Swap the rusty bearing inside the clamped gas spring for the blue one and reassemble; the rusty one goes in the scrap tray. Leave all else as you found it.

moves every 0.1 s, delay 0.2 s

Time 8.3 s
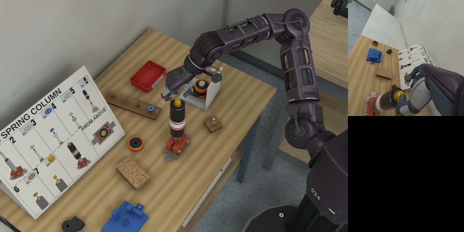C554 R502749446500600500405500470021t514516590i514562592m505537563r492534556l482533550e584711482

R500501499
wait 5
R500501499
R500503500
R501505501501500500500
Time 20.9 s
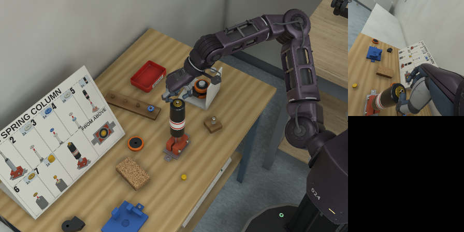C554 R501754448500600500405500470017t514519590i514561592m505536562r491534555l482533550e585712482

R500510498
R500505499
hold
hold
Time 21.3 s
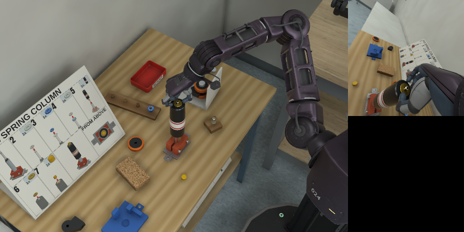C554 R502759448500600500405500470017t514519590i514561592m505536562r491534555l482533550e585713483

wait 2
Rt500505500i500495500
hold
Ri500495500
Rt500499500i501495500
Rt500500499i500498499
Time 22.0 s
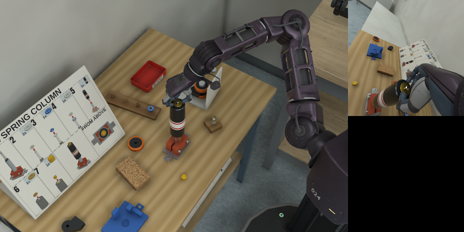C554 R502759448500600500405500470013t514521590i514557592m505536562r491534555l482533550e585713483

Rt501503499i501496498m500500498r500500498l501500498
R500498499m500500497
R500494499t501505499i501495499r500500497
R500490499t500506498m500500497l500500498
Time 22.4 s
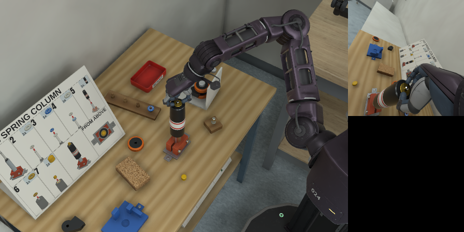C554 R501759448500600500405500470013t514521590i514555592m505536562r491534555l482533550e585713483

R500486498m500500497r500500498
R500481495500501500500i500494498r500500498l500500498
R499475489i501494497m500500497r500500498
R496475477500503500500
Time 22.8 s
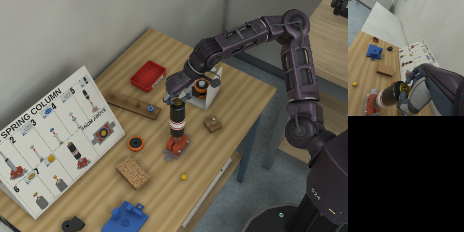C554 R501756448500600500405500470012t514522591i515556592m505537558r491534552l482533547e585713483

R493481461500505500500m500500498r500500498l500501498e484475482
R491494450500508499500m500500498r500501498e478471477
R491509447500508500500e471480480
R493526453500509500500e469489483
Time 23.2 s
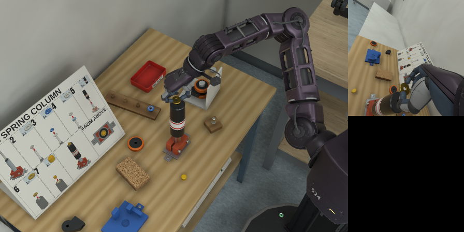C554 R500748441500600500404500473012t514522591i515556592m505537555r492533550l482534545e582707479

R494541462499508500500m500501499r500501499l500501499e468492483
R495552469499509500500e467494481
R496558473499508501500
R497560477499508501500
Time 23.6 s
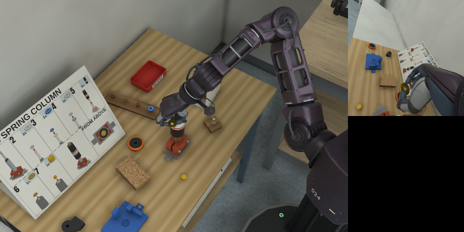C554 R497755423500600501401501484012t514522591i515556592m505537554r492534548l482535544e570700471

R497561478499507500500r500501499
R497561479499508500500
R497561478500508500500
R497560480500508501500
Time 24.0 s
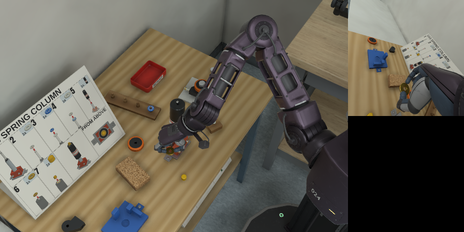C554 R496775415500600501400500493012t514522591i515556592m505538553r492535548l481535543e555704465

R498559483500507501500e458540482
R499555488499505501500e466535479
R500549492e474526480
R500539496e482519484
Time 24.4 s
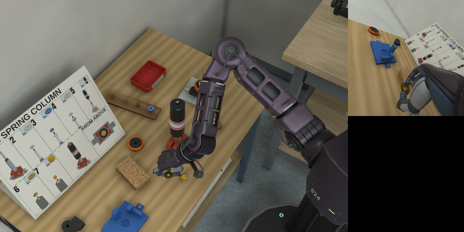C554 R495798407500600501400500503012t514522591i515556592m505538553r492536547l481535543e536719460

R500528499500500500500
R501519499
R501515500
R501510500
